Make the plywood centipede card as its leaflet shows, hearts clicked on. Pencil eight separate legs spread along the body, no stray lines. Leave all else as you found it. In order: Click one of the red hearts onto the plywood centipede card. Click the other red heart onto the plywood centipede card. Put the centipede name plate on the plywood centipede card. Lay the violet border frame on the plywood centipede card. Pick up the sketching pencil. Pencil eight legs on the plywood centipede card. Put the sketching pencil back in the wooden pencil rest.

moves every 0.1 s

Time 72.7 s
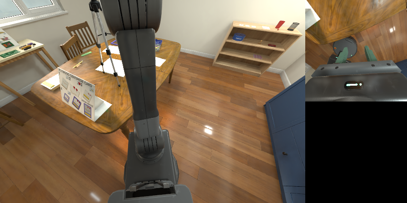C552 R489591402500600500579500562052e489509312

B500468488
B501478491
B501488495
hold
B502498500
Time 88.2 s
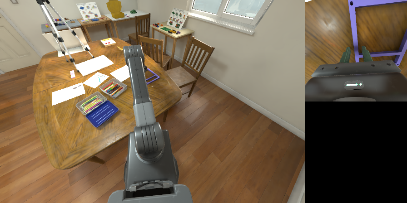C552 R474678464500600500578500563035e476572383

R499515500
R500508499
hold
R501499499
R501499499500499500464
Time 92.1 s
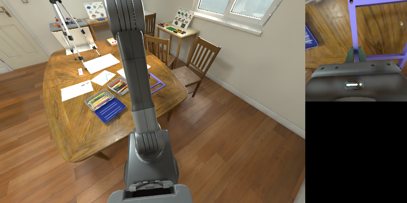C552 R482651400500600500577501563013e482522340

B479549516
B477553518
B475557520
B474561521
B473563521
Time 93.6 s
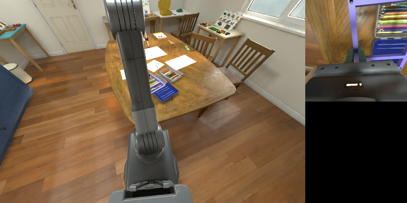C552 R483651401500600500577500563013e483522341

B490524508
B493516505
B497508502
B500504501
B503509500
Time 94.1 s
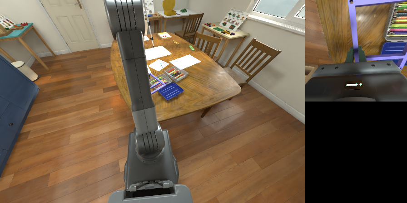C552 R483651401500600500577500563013e483522341

B505518500
B507528500
B510536500
B512543500
B513550501
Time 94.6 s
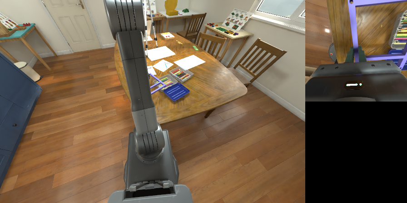C552 R482651401500600500577500563013e482522341

B515555501
B516560500
B517563500
B518565500
B518566501
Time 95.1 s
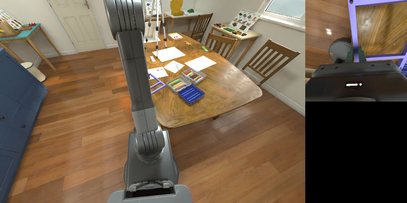C552 R482651401500600500577500563013e482522341

B517566501
B517563500
B516560500
B515556500
B514550500
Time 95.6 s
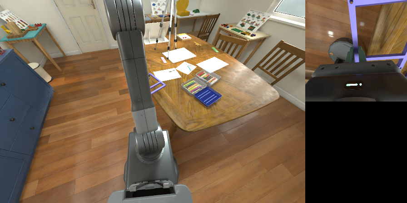C552 R483651401500600500577500563013e483522340

B512543500
B510536501
B507528501
B505520500
B503510500
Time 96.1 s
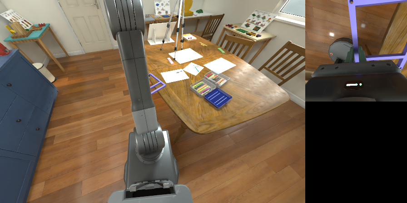C552 R483651400500600500577500563013e483522340

hold
B503501500
B507502500
B511504500
B514505500
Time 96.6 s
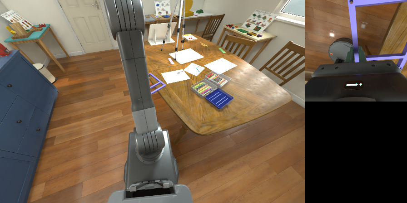C552 R482651401500600500577500563013e482522341

B517506500
B521507500
B524508500
B528509500
B531510500
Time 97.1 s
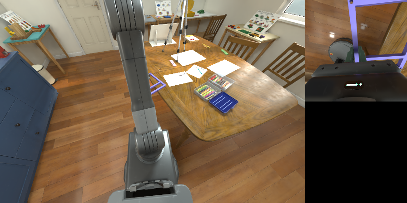C552 R482651401500600500577500563013e482522341

B534512500
B537513500
B540514500
B543514500
B546515501
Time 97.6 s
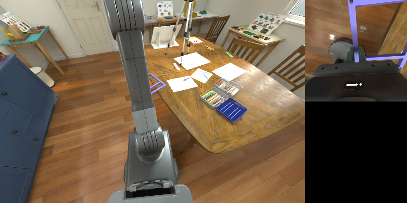C552 R482651401500600500577500563013e483522341

B549516501
B551517500
B553518500
B556519500
B558520500
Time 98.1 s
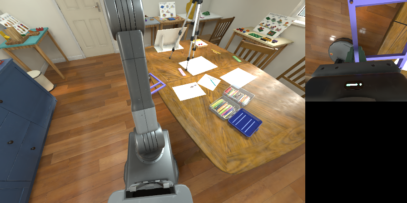C552 R482651401500600500577500563013e482522341

B560521500
B562521501
B564521501
B565522500
B566523500
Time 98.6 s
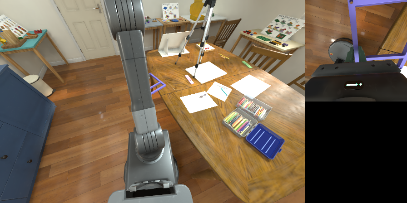C552 R482651401500600500577500563013e482522340

B567523500
B569523500
B570523501
B571524501
B571524500
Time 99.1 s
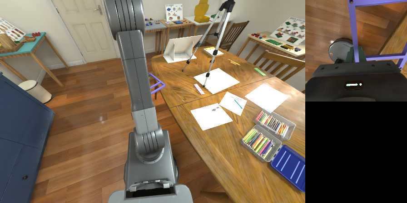C552 R482651401500600500577500563013e482522341

B571524500
B571524501
B571524501
B571524500
B571524500
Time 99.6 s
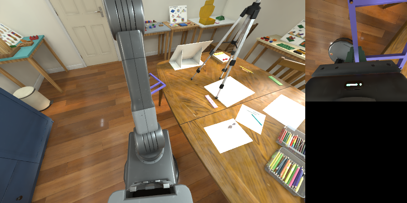C552 R482651401500600500577500563013e483522340

B571524500
B570524500
B569524500
B568523501
B566522501
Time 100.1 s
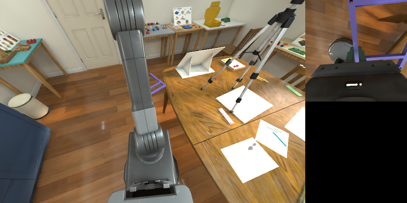C552 R482651401500600500577500563013e483522340

B565522500
B564521500
B562521500
B560520500
B558520501
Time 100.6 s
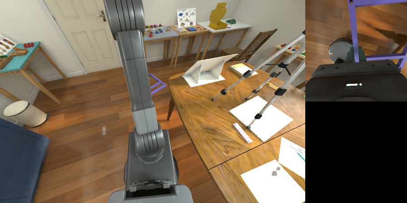C552 R482651400500600500577500563013e483522340

B555519501
B553518500
B551517500
B549516500
B546516500
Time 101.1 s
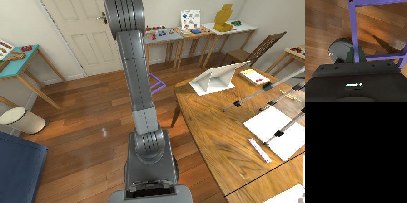C552 R482651400500600500577500563013e483522340

B543515500
B540514500
B537512501
B534511501
B531510500
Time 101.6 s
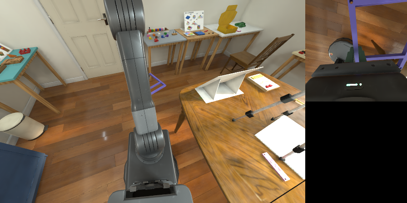C552 R482651400500600500577500563013e483522340

B527509500
B524508500
B521507500
B517506500
B513505500
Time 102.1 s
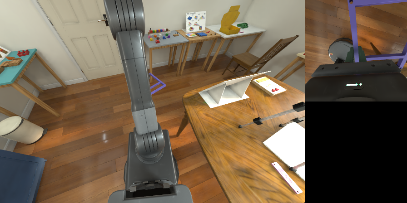C552 R482651400500600500577500563013e483522340

B510504500
B507502500
B504501500
hold
B503501497
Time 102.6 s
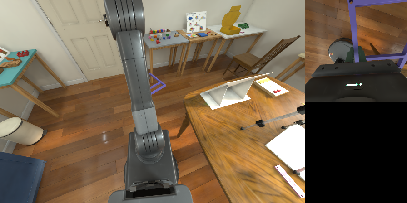C552 R482651400500600500577500563013e483522340

B507502495
B511503493
B514503490
B517504487
B520504486
